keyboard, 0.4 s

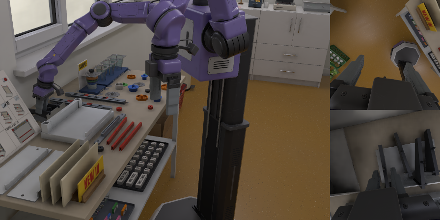R -542 703 1523, -25 97 7, 27 0 96, 27. L 7 376 880, 0 100 0, -41 0 91, 94. Base. Camera 1521, 1 41 91, 100 -3 0

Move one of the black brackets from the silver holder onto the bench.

R> a3 f10 w1
